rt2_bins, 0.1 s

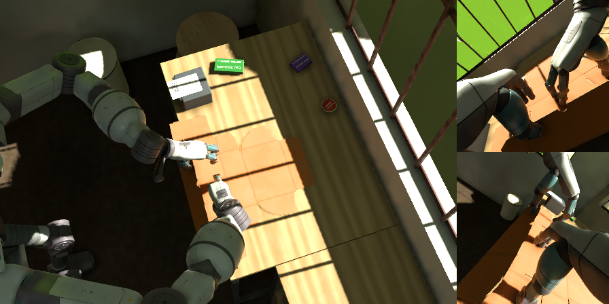R 717 -71 790, 2 2 -100, 2 100 2, 119, tips 22 -11 151, 30 130 154, 6 131 154. L 693 74 841, 15 1 -99, -99 2 -15, 64, tips 21 -17 154, 30 -101 155, 6 -101 154. Base. Camera 618 -657 2644, 9 38 -92, 95 -30 -3

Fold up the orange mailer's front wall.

0 128 128 128 128 128 128 3 128 128 128 128 128 128 128 128 128 127 128 134 127 124 126 121 128 128 128 128 128 128 128 128 128 128 128 128
